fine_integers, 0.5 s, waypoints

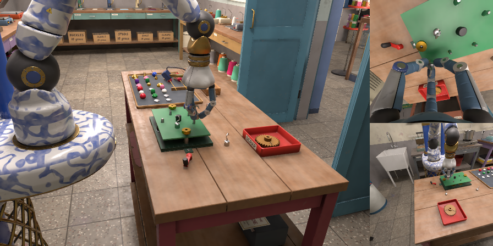R 470 11 947, 0 0 -100, 77 63 0, 11, tips 0 -15 145, 12 7 145, -11 6 145. Base. Camera 219 -740 1300, 25 87 -44, 96 -27 2
46966,1111,94716,13414,28385,-68,1137,0,-1494,14548,1175,681,14477,-1097,606,14479,0,0,0

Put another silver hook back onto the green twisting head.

47760,6102,92287,12421,28881,121,0,0,-915,14298,420,262,14092,-448,222,14152,5,4,1
